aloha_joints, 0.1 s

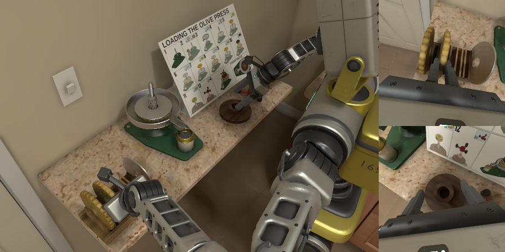R joints 61 73 -80 141 -136 54 45, 381 -169 73, 54 35 -77, 54 -84 0, 84. L joints 27 102 -42 120 -108 33 29, 440 414 117, 66 -7 -75, -11 -99 0, 14. Torso joints 467. Base. Camera 35 668 827, 39 -58 -71, -83 -55 -1
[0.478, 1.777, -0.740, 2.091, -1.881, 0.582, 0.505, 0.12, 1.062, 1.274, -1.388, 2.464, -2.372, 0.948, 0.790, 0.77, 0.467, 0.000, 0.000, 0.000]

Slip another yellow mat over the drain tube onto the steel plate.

[0.520, 1.825, -0.668, 2.101, -1.742, 0.640, 0.433, 0.00, 1.062, 1.274, -1.388, 2.464, -2.373, 0.948, 0.790, 0.77, 0.467, 0.000, 0.000, 0.000]
